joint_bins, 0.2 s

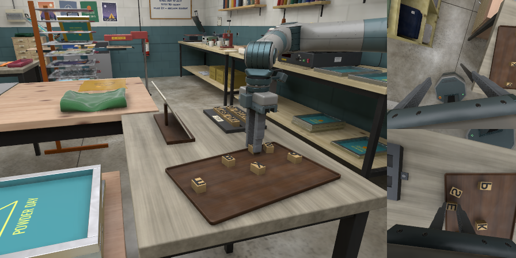R joints 46 87 -52 114 -95 85 47, 438 -548 27, 0 0 -100, 35 94 0, 31. L joints 101 3 -82 85 -80 99 -97, 565 -98 219, 0 0 -100, 0 -100 0, 128. Torso joints 683. Base. Camera 1047 -86 361, -59 -72 -35, -77 64 -1

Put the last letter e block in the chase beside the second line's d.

131 128 131 128 131 133 128 2 128 128 128 128 128 128 128 255 128 128 128 128
